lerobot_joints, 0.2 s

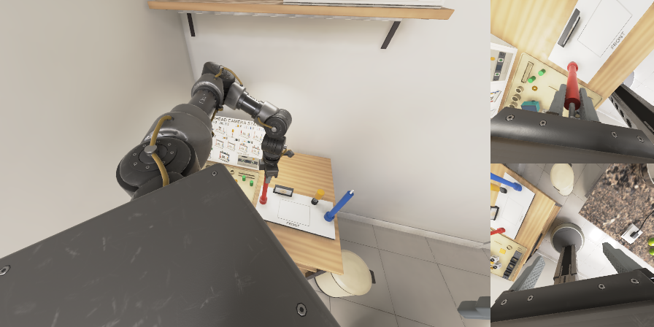R joints 128 28 -92 137 -74 35 -156, 352 -160 536, 0 0 -100, 0 -100 0, 110. L joints 89 58 -114 116 -68 -11 -62, 412 387 234, -1 1 -100, -48 -88 0, 24. Torso joints 921. Base. Head 58 49. Camera 92 66 834, 35 56 -75, 85 -53 0
{"right_j1.pos": 128.1, "right_j2.pos": 27.5, "right_j3.pos": -91.6, "right_j4.pos": 136.9, "right_j5.pos": -74.5, "right_j6.pos": 34.5, "right_j7.pos": -156.2, "right_grip.pos": 100, "left_j1.pos": 89.4, "left_j2.pos": 57.5, "left_j3.pos": -114.2, "left_j4.pos": 116.4, "left_j5.pos": -68.3, "left_j6.pos": -11.0, "left_j7.pos": -61.5, "left_grip.pos": 22, "t1.pos": 920.9, "forward.pos": 0.0, "left.pos": 0.0, "turn_left.pos": 0.0, "pan.pos": 57.8, "tilt.pos": 48.6}

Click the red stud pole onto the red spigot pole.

{"right_j1.pos": 128.0, "right_j2.pos": 27.3, "right_j3.pos": -91.7, "right_j4.pos": 136.4, "right_j5.pos": -74.6, "right_j6.pos": 34.4, "right_j7.pos": -156.6, "right_grip.pos": 100, "left_j1.pos": 88.0, "left_j2.pos": 57.2, "left_j3.pos": -114.4, "left_j4.pos": 115.0, "left_j5.pos": -67.1, "left_j6.pos": -11.6, "left_j7.pos": -62.6, "left_grip.pos": 0, "t1.pos": 920.8, "forward.pos": -0.1, "left.pos": 0.0, "turn_left.pos": 0.0, "pan.pos": 57.7, "tilt.pos": 48.6}
